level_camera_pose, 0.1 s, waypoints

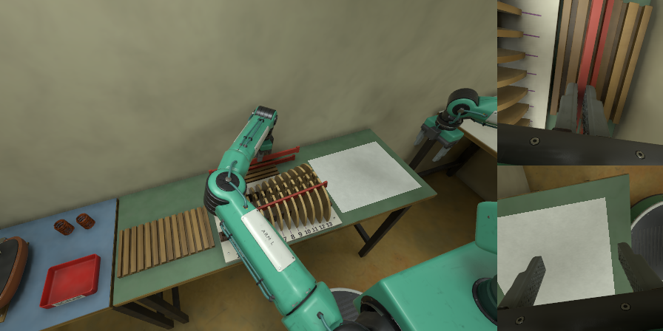R 642 666 619, 0 100 0, 30 0 -95, 82. L 5 734 674, -13 99 -4, -30 0 95, 7. Base. Camera 1646, -4 76 65, 100 5 0
R661666405500600500530500405082 L501684418487599496470500595007 B500500500

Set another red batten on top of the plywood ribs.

L503670414488599496469500595006
